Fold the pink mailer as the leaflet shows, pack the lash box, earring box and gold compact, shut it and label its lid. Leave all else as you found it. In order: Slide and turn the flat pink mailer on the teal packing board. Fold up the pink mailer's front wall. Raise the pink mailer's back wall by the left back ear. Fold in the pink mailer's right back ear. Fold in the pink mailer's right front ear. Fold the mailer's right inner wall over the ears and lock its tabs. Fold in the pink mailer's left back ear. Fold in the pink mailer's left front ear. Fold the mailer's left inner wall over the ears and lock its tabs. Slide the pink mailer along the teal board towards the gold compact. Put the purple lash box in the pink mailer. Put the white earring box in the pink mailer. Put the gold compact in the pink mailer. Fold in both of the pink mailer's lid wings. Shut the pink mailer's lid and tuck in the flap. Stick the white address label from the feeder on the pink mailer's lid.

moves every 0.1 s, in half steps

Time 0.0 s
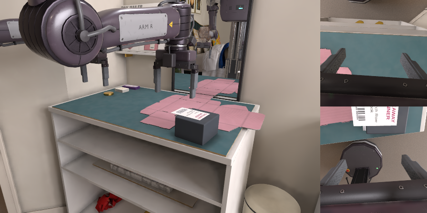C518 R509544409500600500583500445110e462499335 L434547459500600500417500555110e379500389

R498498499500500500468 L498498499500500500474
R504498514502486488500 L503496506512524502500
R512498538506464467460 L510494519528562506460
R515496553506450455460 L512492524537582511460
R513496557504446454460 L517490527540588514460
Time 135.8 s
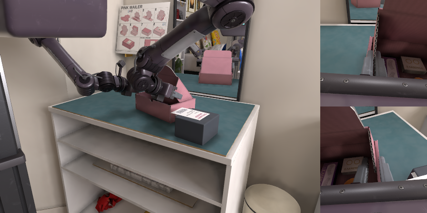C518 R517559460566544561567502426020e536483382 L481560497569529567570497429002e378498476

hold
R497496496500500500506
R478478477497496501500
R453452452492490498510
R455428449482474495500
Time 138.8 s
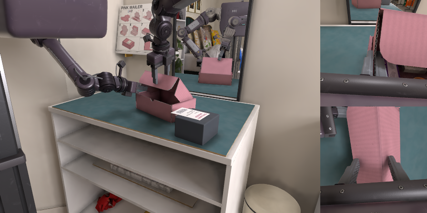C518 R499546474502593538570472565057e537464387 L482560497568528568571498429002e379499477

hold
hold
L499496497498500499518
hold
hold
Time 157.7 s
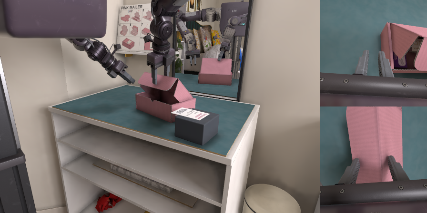C518 R498546474499594535571476566057e536457389 L465555507562571534562483423018e357464478

L539502550462508530500e566518542
L549504549462508530500
L557506546464508529500
L562510537467506528500
L561508530471506525500
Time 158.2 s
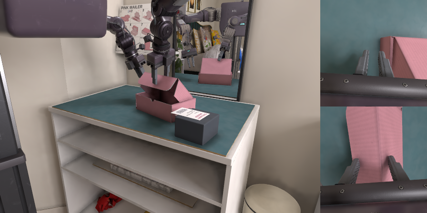C518 R499546474499594535571476566057e536457389 L481557521542591502562473426018e383470490

L549508524475506521500e629502521
L538508518483504516500e616490512
L534506518485502515500e612486498
L532506517485502515500e626488490
L532504517487502511500e628494480
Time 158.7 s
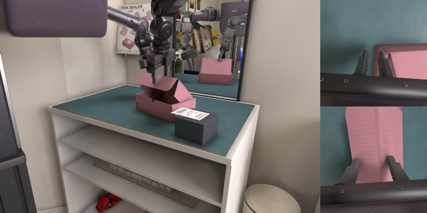C518 R499546474499594535571476566057e536457389 L492559526527595484564469429018e415468492

L521498511494502506500
L505496503499500502500
R499498497 L495498497
R496498498501500498500
hold
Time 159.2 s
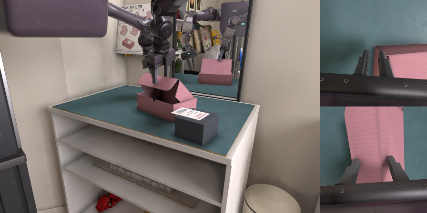C518 R498546474500594535571475566056e535456389 L494559528526595482564469430018e425467490

R501500498
hold
L498500495
hold
hold
hold
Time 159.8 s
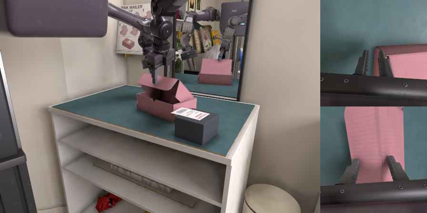C518 R499546474500594535571475566056e535457389 L494559528526595482564469430018e425468490

L530506477500500500507
L562512460500498500510
L575516449
L570516449502496501512
L561520444
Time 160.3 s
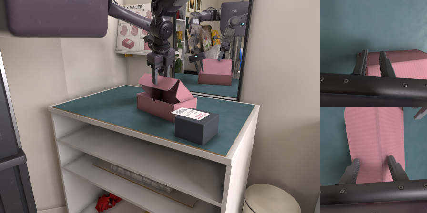C518 R499546474500594535571475566056e535457389 L509563519526595482565469431030e436471485

L554522440
L550524436
L545524433
L518518440
R501500498 L491506452
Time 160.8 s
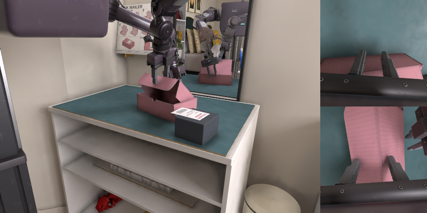C518 R499546474500593535571475566056e535457389 L522570502526595483566470431030e442475481

R505506503499498502500 L485500474
R509514509496496503500
R512520511501496498500
R512524511509498491500
R510526507513500489500
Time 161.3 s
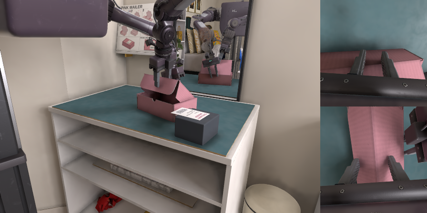C518 R501550476500593536569474568057e534459390 L520570499526595483566470431031e438475483

R507524504513500489500
R506514501509500491500
R503504499
hold
hold
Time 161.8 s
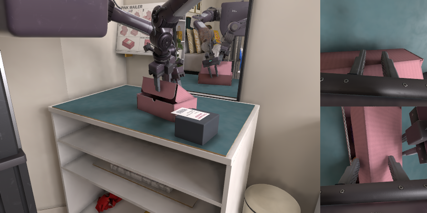C518 R501554477505591541567466566057e535461389 L520570499526595483566469431030e438475483

R502508496507500495500
R499516493513500489500
R499518493515498485500
R499516493516498483500
R498514492516500483500
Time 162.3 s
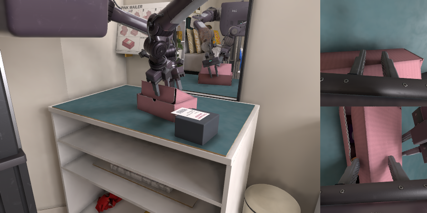C518 R501558476514585551562452562056e535463389 L520570499526595483566469431030e438475483

R496514491514500487512
R495512488509500491500
R494508486506500494526
R492508485
R491510484e495500504
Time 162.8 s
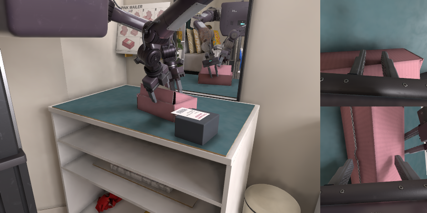C518 R499561473519580556559445559082e535465389 L520570499526595483566469431030e438475483

R486518484494500506500
R486528484486500513500
R488536485484500517500
R490536488485500515500
R493522492491500509500
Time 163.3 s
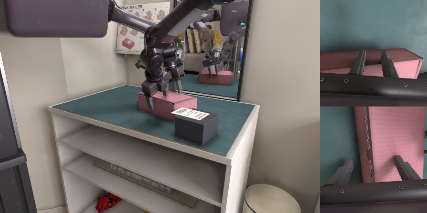C518 R496568470511587548564457564084e534469389 L520570499526595483566470431030e438475483

hold
hold
hold
R500474491495498504497 L482456513496490498500
R508440489495498504480 L463420528492476494500
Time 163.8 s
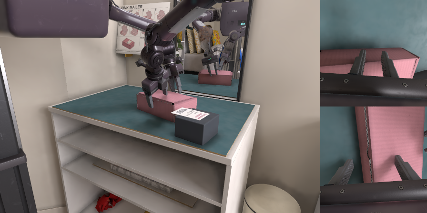C518 R496566469510588547564459565082e535468388 L519567500527595482568468433030e435474485

R531432485498500504500e527456474 L439434525482456486500
R550450474498500504460e539458460 L423470509475436482500
R568474470499498506460 L418488506473426479500
R578494469499498506460 L421494504473426479500
R580506468499498506463 L421498504473426479500
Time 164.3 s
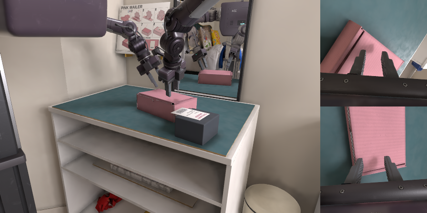C518 R513556462505589545565463566034e545459376 L497558505554583488583445497030e395477491

R578512469499498506460 L420498505473426479500
R570526471500500504500e519508460 L418506506473426479500
R557542478500500504500e510514476 L425518505475430480500
R532562490e498532499 L451556499481450485500
R510572498e490542515 L481586492489472492500e507530495
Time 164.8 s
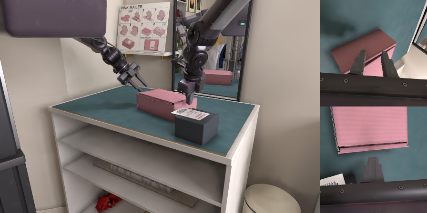C518 R528568457501589545566466567000e550463366 L479567506569572508558439554030e368476483

R500548500 L498566492496488495500
R499514502
hold
R497496494
hold
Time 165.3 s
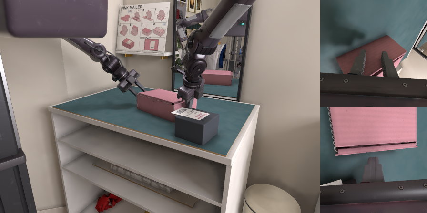C518 R527572458501589545566466567000e549466368 L479572506569571510555438556030e370479483

hold
L502498501
L502498501
R501498498
hold
hold
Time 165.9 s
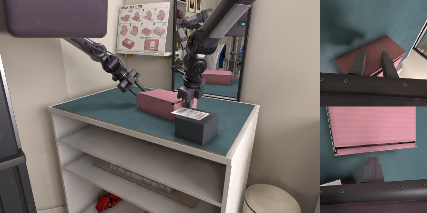C518 R528572458501589545566466567000e549466368 L479572506569571510556438556030e370479483

hold
R495500502 L504500493
R488502505 L506500489
R488502505 L507500486
R490500506 L507500488
L505500491
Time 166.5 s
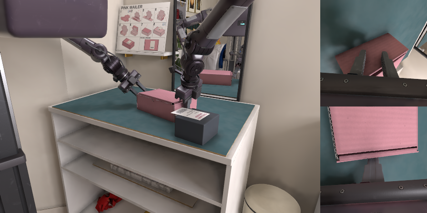C518 R525573460501589545566466567000e548467370 L481573504569571510556438556030e371480483

R498498499
hold
L502496496500500500500
hold
R498496499499498502500 L502496496499500502500
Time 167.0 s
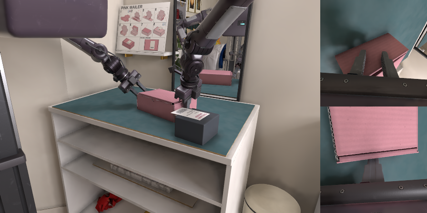C518 R525573460501590544566466567000e547467370 L481573504569572510556439556030e371480483

R500488500494498506500 L504488497491500509500
R503478504492500511500 L507478499483500516500
R504476505489500512500 L509476500478500520500
R503478504488500514500 L507476499478500520500
R501478503488500514500 L505478498478502520500
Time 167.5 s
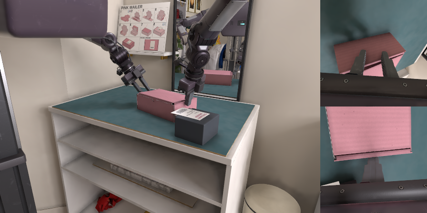C518 R527568461492593536569480570000e547465372 L482568505556583498564458565030e376479485

R501478503486500513500 L505478498477502522500
R501480503486500513500 L505480498477500522500
R502482501489500512500 L503482499478500520500
R503484499489500512500 L504482497478500520500
R503484499488500514500 L504482497479500523500
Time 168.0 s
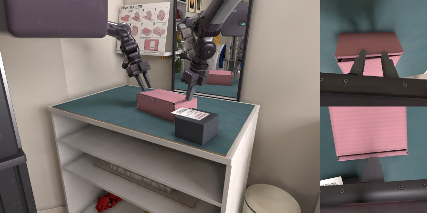C518 R527563462480595524570497571000e544463377 L483563506539590479570486570030e389479489

R503486499486500513500 L501486498479500523500
R503488499487500511500 L501488498480500521500
R503490499487500511500 L501488498480500521500e587482507
R501490498489500512500 L501488498481500519500e590476505
R499492497494500508500 L500490500489500512500e564484500
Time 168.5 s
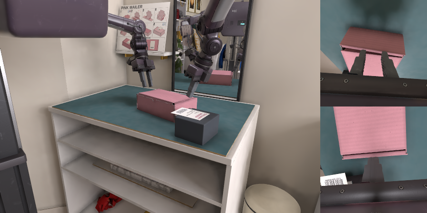C518 R528560463469594513570513571000e539462384 L484560506522590462570513570030e409476492

hold
L498498495500500500500
hold
hold
hold
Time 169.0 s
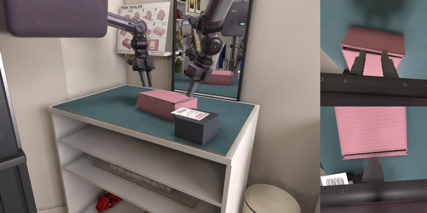C518 R528560463469594513570513571000e539462384 L484560506521590461570514570030e411475492

hold
L498498495
hold
hold
hold
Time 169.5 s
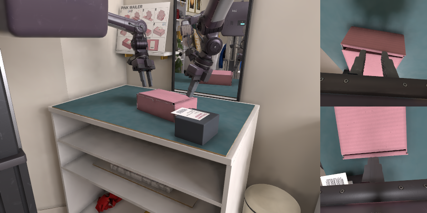C518 R528560463469594513570513571000e539462384 L483560506521590461570514570030e411475492

R500508487505498491500 L491510495514500487500
R502520479509498482500 L482522495527498474500
R498522474512498481500 L474522493534498466500
R497522476515498481500 L477520492538498463500
R498528483515500481500e512506477 L486526493538498463500
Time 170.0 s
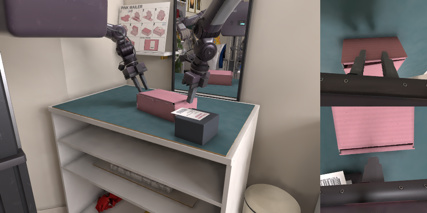C518 R528565458482596521569497572000e544463377 L479566505542589484568480570030e385477489

R498534487517500482500e508508484 L493530492538500463500
R495536493517500482500e506518485 L497534489538500463500
R488536496517500484500e503526490 L500538487538500463500
R487524500513500489500 L500526487527498474500
R489510503 L502508488513498489500
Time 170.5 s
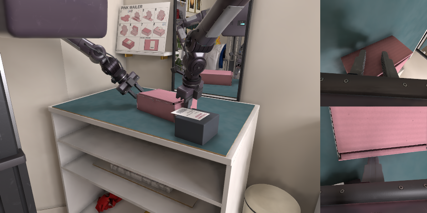C518 R525574457498594535567476570000e546467373 L479574503569572511555439557030e370479483

R492498507 L507498490
R493498505 L508502489
R495498502 L506500492
R495498502
hold
hold
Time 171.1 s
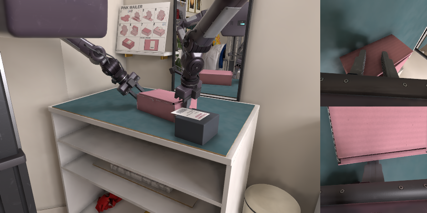C518 R525575459498594534567476570000e545467375 L479575502569572512555438557030e371480483

R495490502500498504500 L506492492493502505500
R496482503496498507500 L508484493486502509500
R499478506495500509500 L510480494485502510500
R497480505494500508500 L507482495485502512500
R495482504494500508500 L506484494485500512500
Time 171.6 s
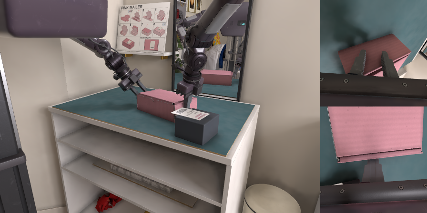C518 R525571459494595530568482571000e545466376 L480572503562578505560449562030e373479484

R495484502496500507500 L506484494487500511500
R495488502 L505488491492502507500
R495492502501498503500 L505494491
hold
hold
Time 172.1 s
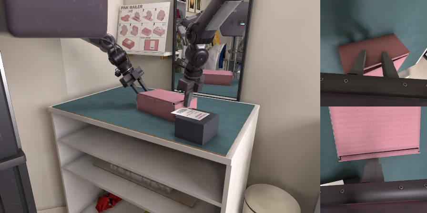C518 R525569459491596527568486572000e544465376 L480570503557582500562456565030e375478485

R496506500505500498500 L503506490507500490500
R494516499510500494500 L501516489516502483500
R491518495511500492500 L499520488517502480500
R491516495511498492500 L501514489517500480500
R491510500 L504508488511500488500
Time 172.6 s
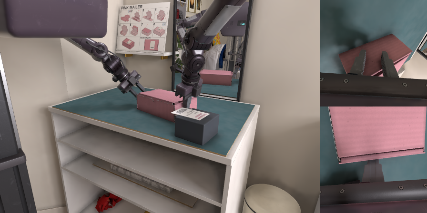C518 R525573458497594533567477570000e545467374 L480574502567573511556440558030e371480483

R491502504504500500500 L507502488
R488498510 L512498486
R485494510 L514496482
R485486512499498506500 L516490483492504502500
R485480512497498510500 L517484484487504507500
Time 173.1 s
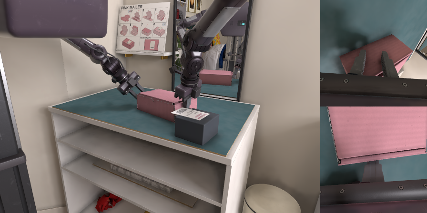C518 R525574459498595532568477570000e545467375 L480574502567574512556441558030e371480483

R486478513497498510500 L517480484484502509500
R486478513497498510500 L516480483484504509500
R486480513499498511500 L516482483484504509500e529498513
R485482510499498511500 L516484483484504509500
R484486509 L516486483
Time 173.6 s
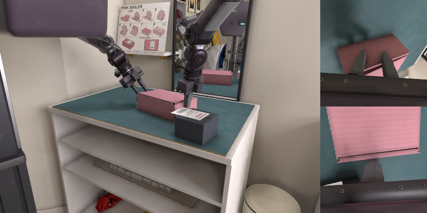C518 R526570460493596527569485571000e544465377 L480570503557582503562455564030e375478485

L515492481494502499500
hold
R484492509 L515496481496504495500
L514496482
hold
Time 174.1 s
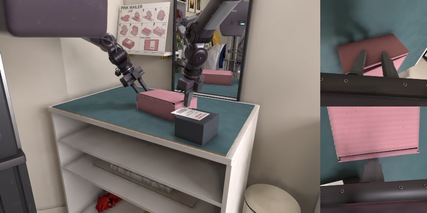C518 R526569459493596526569486571000e544465377 L480569503557582502562456565030e375478486

R485494508 L511496483
R494496499 L502496492
R505490491504496505540e506490492 L495490502497504496530
R514460491504490500540 L494462511503508499500
R518434496506482494540 L498436512509514500540
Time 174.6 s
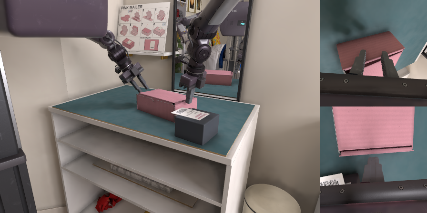C518 R527563459491595528565484575000e546461375 L480564505558582500565455561030e374476485

R504442500507466486540 L503442499521530500540
R489464503511450479540 L506462485530544500540
R483478507513442475540 L508476481534550500540
R481484506514442473540 L507484479536552501540
R481486506514442473540e493474510 L508486477536552501540
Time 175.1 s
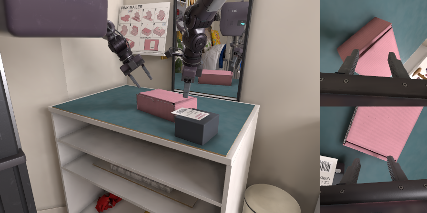C518 R524555461496593536516465592060e546452374 L481555501557582499581443513066e372472486

R481488506513442475540e493474510 L508488477536550501540
R479490505513442475540e496486503 L508490477536550501537
R480494503514442473528e501502498 L508494477536550501500
R480498503514442473500e501502498 L508498477536552501500
R478500507513442475500e503512499 L509498478536552501500
